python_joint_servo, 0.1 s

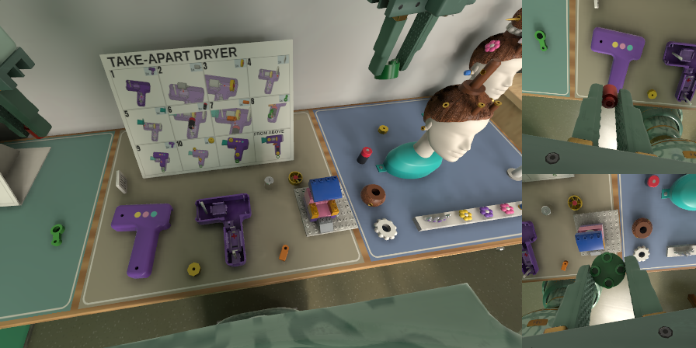R joints 132 51 -101 110 155 -120 92, 439 -240 352, 0 -1 -100, 13 -99 1, 31. L joints 113 58 -82 117 153 -131 101, 424 263 317, 0 0 -100, -13 -99 0, 14. Torso joints 285. Base. Head -9 57. Camera 157 -11 546, 53 -8 -84, -15 -99 0
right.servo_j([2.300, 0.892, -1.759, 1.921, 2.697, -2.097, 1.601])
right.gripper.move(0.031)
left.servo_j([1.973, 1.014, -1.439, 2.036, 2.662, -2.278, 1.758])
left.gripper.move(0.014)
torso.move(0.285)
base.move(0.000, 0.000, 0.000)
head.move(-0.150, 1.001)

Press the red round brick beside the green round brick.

right.gripper.move(0.021)
left.servo_j([2.067, 0.938, -1.479, 1.937, 2.738, -2.303, 1.842])
left.gripper.move(0.000)
